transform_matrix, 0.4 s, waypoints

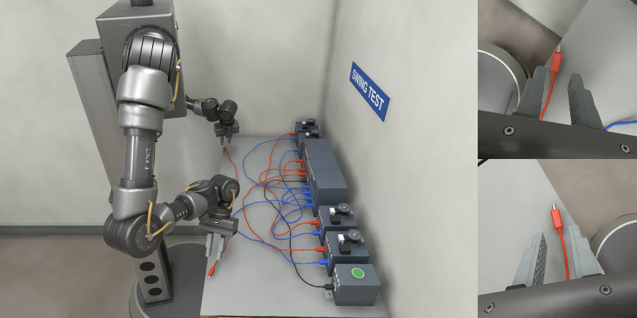R 160 -351 836, -26 -43 -87, -85 52 0, 26. L 292 310 839, -5 34 -94, 99 16 0, 26. Base. Camera 147 -963 1590, 13 82 -56, 98 -18 -3
right matrix: -0.452 -0.854 -0.258 0.160 -0.738 0.521 -0.429 -0.351 0.500 -0.003 -0.866 0.836; gripper: 0.026
left matrix: -0.151 0.987 -0.055 0.292 0.926 0.160 0.341 0.310 0.346 0.001 -0.938 0.839; gripper: 0.026
base: 0.000 0.000 0.000

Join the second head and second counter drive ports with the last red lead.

right matrix: -0.440 -0.861 -0.255 0.147 -0.746 0.509 -0.430 -0.370 0.500 0.001 -0.866 0.798
left matrix: -0.176 0.982 -0.064 0.289 0.922 0.187 0.340 0.323 0.346 0.001 -0.938 0.797
